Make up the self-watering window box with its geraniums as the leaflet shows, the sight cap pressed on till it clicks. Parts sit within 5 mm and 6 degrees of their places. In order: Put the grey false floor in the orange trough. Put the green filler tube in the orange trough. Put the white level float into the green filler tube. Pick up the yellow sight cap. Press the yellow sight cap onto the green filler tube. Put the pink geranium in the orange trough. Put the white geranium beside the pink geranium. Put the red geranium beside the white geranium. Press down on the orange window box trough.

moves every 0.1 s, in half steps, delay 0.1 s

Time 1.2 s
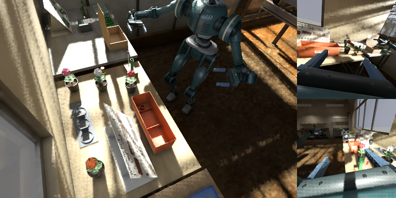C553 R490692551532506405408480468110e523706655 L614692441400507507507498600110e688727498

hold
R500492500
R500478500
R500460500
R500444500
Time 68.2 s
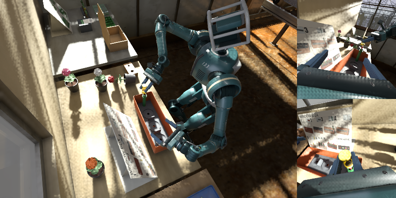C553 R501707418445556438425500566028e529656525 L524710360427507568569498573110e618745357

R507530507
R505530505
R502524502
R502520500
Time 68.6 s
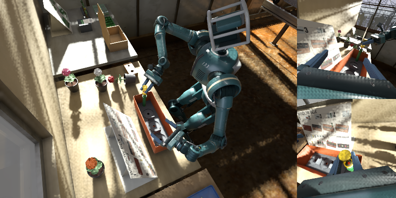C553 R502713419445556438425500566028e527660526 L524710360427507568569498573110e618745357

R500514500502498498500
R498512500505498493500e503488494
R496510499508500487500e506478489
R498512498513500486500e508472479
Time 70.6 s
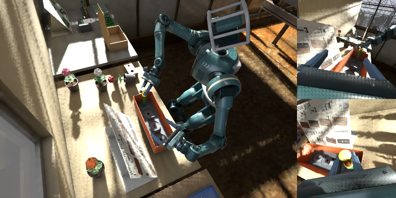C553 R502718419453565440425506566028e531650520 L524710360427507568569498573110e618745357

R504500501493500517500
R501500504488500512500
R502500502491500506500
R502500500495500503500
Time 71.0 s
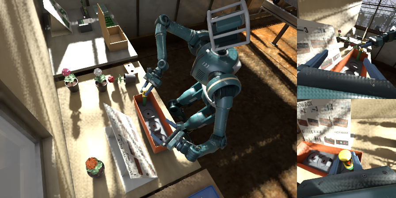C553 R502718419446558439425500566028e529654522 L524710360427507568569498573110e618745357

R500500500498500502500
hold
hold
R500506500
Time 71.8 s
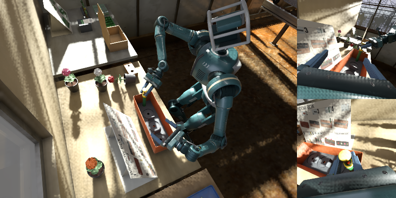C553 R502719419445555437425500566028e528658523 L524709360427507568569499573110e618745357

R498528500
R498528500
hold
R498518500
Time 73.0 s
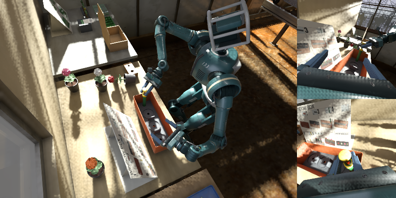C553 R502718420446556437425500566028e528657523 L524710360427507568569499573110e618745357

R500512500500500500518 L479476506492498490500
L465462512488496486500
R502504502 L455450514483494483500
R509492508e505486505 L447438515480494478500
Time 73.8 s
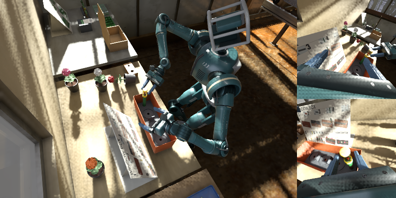C553 R507715424445556437425500566046e530654528 L505689366429542557562498578110e601715334

R522452526e525458529 L460452507485494483500
R519440522e532448526 L464456508487494483500
R512438510e531452518 L472464507488496488500
R504444503e527460511 L481476507491498492500
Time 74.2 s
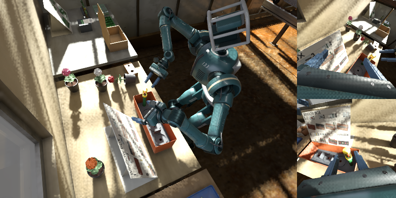C553 R511704429445556437425500566046e535647533 L498680367433555550560499580110e589704333

R500458500e519472505 L489490502
R500472500e513482504
L500500500
R498496500
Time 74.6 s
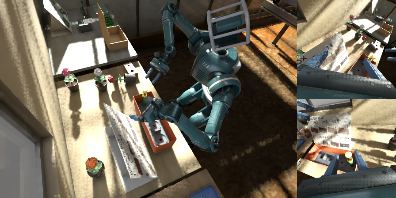C553 R511696429446556438425500566046e539640535 L496678368434558548559500581110e584701334

hold
hold
B501500499
B505497492
B512492479
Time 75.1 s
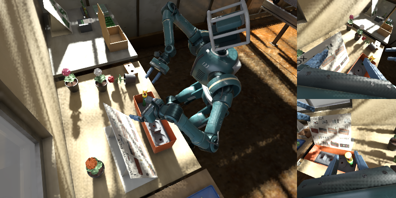C553 R510696429445556438425500566046e539640535 L496677368434558548559500581110e583701334

R498502502 B520487464
B527483451
B533479442
B537476434
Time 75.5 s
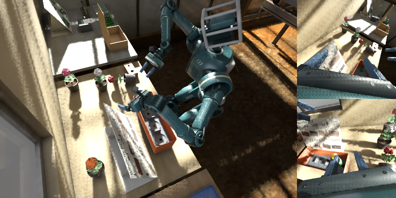C553 R497696448438556445434500575046e539640552 L475678389441557556569500573110e552701348

B538475431
B539474428
B539474429
B536476435
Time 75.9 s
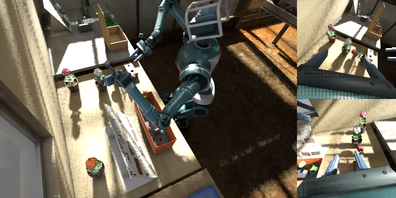C553 R479696485428556460451500587046e542640578 L444678433454558568583500556110e511701376

B531479443
B526483452
B520488464
B513492477
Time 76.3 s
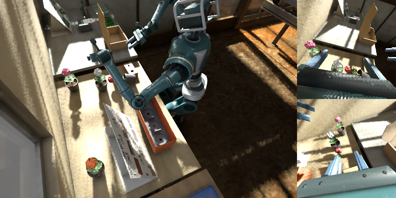C553 R471696514422556471465501594046e547640593 L429678467465558574590500543110e490701396

B505497491
hold
hold
L500500500
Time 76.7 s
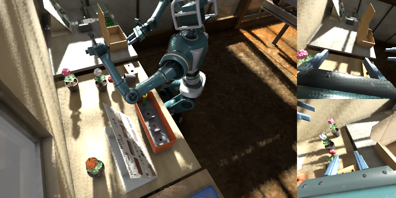C553 R470696521421556474469500595046e549640597 L426677476468558575592500539110e484701403

hold
hold
hold
hold
L498500502
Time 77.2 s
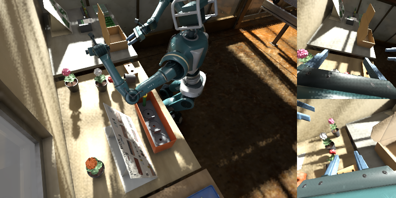C553 R470696521421556474469500595046e549640597 L426677476468558575592500539110e484701403

L495502505500498498500
L490506508498496498500e498492500
L486508512498494498500e498488498
L479510515499492496500e496486501
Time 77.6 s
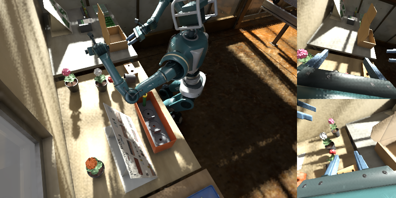C553 R470696521421556474469500595046e549640597 L425678478467558574591499541110e484700403

L474514518499488496500e496482499
L471516517499486496500e496476497
L467520514499484494500e496476499
L461524511499482496500e496476499
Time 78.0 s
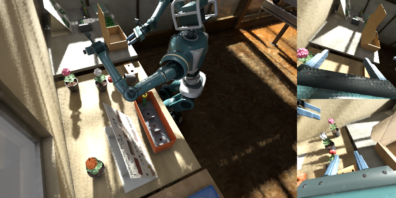C553 R470696521421556474469500595046e549640597 L418682482462561570586495550110e482695403

L456526506499480496500e496474499
L453528500499480496500e496470499
L452530494496478497500e498470498
L452532485496476499500e501468494
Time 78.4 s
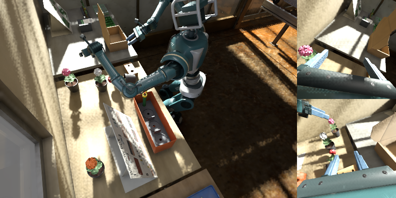C553 R470696521421556474469500595046e549640597 L409688483455563563579494562110e482690403

L449532477498474502500e504470491
L449530469498474502500e503474492
Re500498500 L450530463498476502500e503474494
L453528457497476504500e508476491
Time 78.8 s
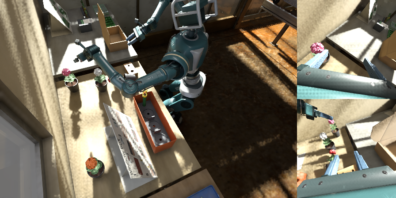C553 R470696521421556474469500595046e549639597 L396695477443564551563496577110e482682402

L456524452499476504500e508478491
L460520450499478504500e507476493
L466518451497482504500e507482493
L472514454499484504500e508490491
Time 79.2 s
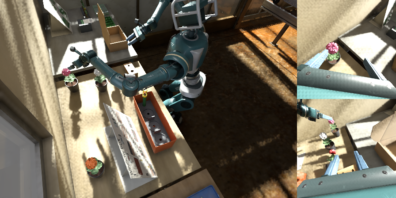C553 R470696521421556474469500595046e549640597 L387700466433563540550498587110e484678400

L477512459499486504500e505486495
L480512462497488504500e505490495
L485506471499492504500e505494495
L491504482500494502500e502492498
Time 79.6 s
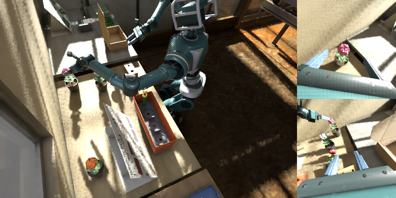C553 R470696521421556474469500595046e549639597 L382702458428561533542500591110e485675399

hold
L500500500
hold
hold
hold
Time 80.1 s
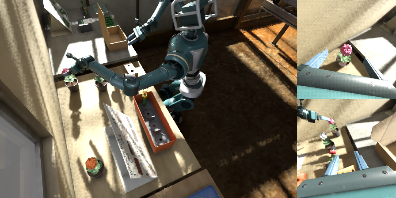C553 R470696521421556474469500595046e549640597 L382703457428561532541500591110e485675399

L500514500
L500528500
L500546500
L500558500
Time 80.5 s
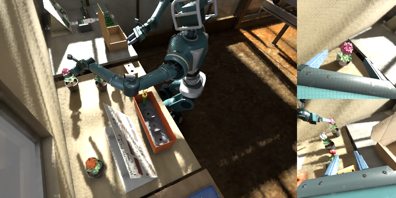C553 R470696521421556474469500595046e549640597 L382707457428561532541500591110e485676399

L500570500
L502576500
L502570500
L502560500
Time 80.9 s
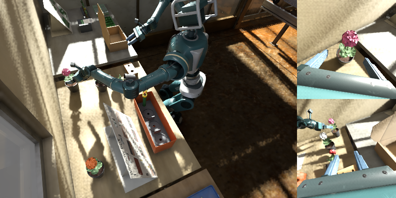C553 R470696521421556474469500595046e549640597 L382724457428561532541500591110e485681399

L500540500
L500524500
L500512500
L500506498
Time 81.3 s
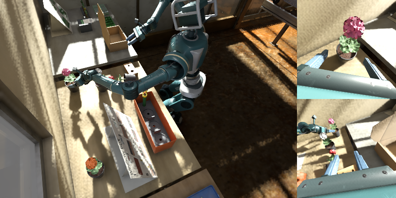C553 R470696521421556474469500595046e549640597 L382731457428561532541500591110e484683399

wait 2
L500500500
hold
L498502502
L489508506
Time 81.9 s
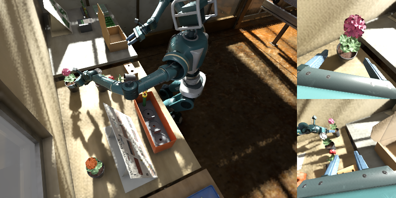C553 R470696521421556474469500595046e549640597 L382731457428561532541500591110e484684400

L475516514500502500500
L462524520
L456532521e471510552
L462530520
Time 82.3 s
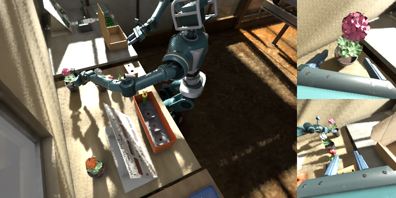C553 R470696521421556474469500595046e549640597 L375736460428561533542500591110e480685405

L471524515
L478518508
L485512505
L493506503
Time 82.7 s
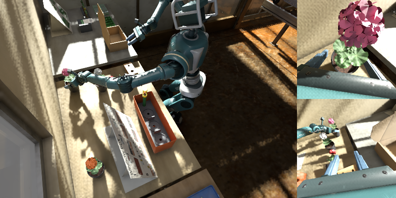C553 R470696521421556474469500595046e548639597 L369741463428561533542500591110e476688414

hold
hold
L500500500500500500460
L498500500500500500460
L498500500500500500460
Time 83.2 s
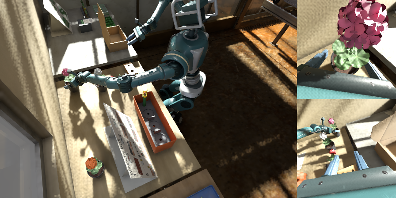C553 R470696521421556474469500595046e548639597 L369741464428561533541500591110e475689416

hold
hold
L500500500500500500460
L500500500500500500460
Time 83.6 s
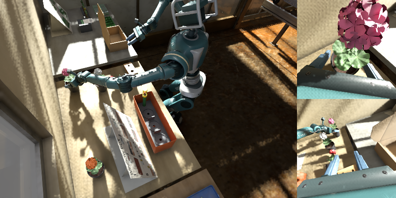C553 R470696521421556474469500595046e548639597 L369741464428561533541500591091e475689416

L500500500500500500490
L500500500500500500490
L500500500500500500490
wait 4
L500482500
L500462500
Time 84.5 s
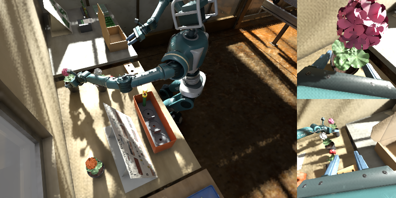C553 R470696521421556474469500595046e548639597 L369741464428561533541500591089e475689416

L500434500
L500416500
L500400500
L500396500
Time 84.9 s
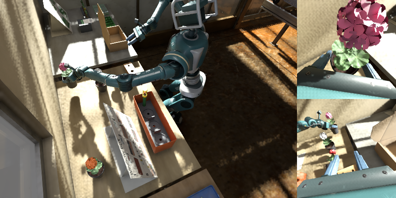C553 R470696521421556474469500595046e548639597 L369726463428562533541500591089e476684414

L500404502
L500418502
L500438502
L500460500
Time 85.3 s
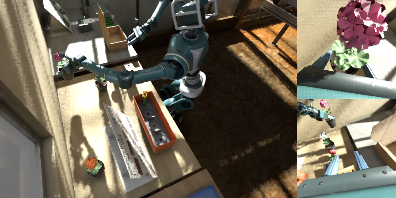C553 R470696521421556474469500595046e548639597 L369705464428562533542500591089e476676413

L498480500
hold
hold
hold
R500496500 L502494500e500492500
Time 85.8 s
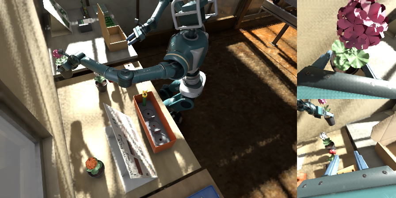C553 R470696521421556474469500595046e548639597 L369702464428561533542500591089e476675414

R500482500e502488500 L502482500e502476500
R500466500e502470500 L500466500e500464500
R502454500e502458500 L500452500e500458500
R502450500e504454501 L500448498e500454500
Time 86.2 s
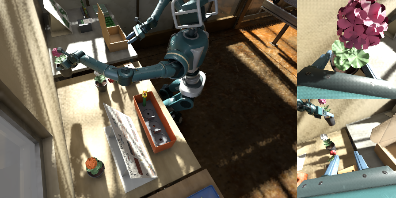C553 R470692521421556474469500595046e549636597 L369698464428561533542500591089e476670414

R500454500e502456500 L502454498e500456500
R500458500e500458500 L500458500e500458498
R500466500e496462499 L500464500e500460498
R500478500e494472501 L500476500e500470498
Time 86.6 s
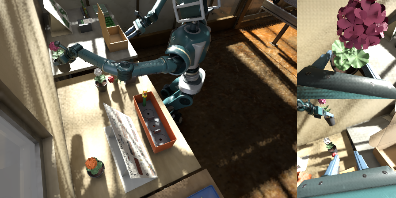C553 R470681521421556474469500595046e549626597 L369688463428561533542500591089e476660414

hold
L500500500
hold
hold
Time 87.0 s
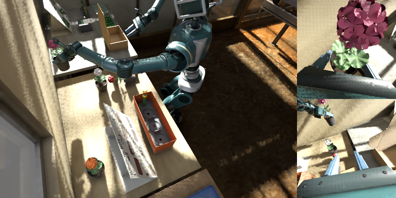C553 R470679521421556474469500595046e548623597 L369685464428561533542500591089e476657414

hold
B499499503
B498495512
B497488526
